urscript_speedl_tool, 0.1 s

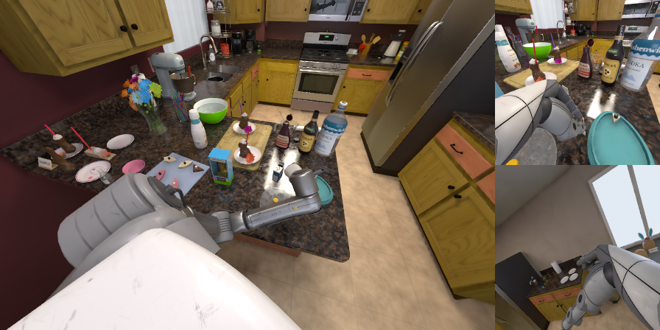R 553 33 -69, 46 42 78, 88 -13 -46, 104, tips 9 -10 133, 25 112 135, 7 113 135, -11 113 131. L 247 587 495, 49 83 25, 45 1 -89, 1, tips 16 -37 134, 17 -61 136, 7 -48 75, -11 -44 66. Base. Head 43 45. Camera 700, 0 71 70, 100 0 0

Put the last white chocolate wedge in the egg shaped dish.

speedl(in_tool([0.000, 0.000, 0.000, 0.00, 0.00, 0.00]), a=5) # right
rq_move(0) # right
set_thumb([0.000, 0.000, 0.000]) # right
set_index([0.000, 0.000, 0.000]) # right
set_middle([0.000, 0.000, 0.000]) # right
set_ring([0.000, 0.000, 0.000]) # right
speedl(in_tool([0.152, -0.069, 0.160, -0.15, 0.01, 0.20]), a=5) # left
rq_move(255) # left
set_thumb([0.000, 0.000, 0.000]) # left
set_index([0.000, 0.000, 0.000]) # left
set_middle([0.000, 0.000, 0.000]) # left
set_ring([0.000, 0.000, 0.000]) # left
set_base([0.000, 0.000, 0.00])
set_head([0.00, 0.00])
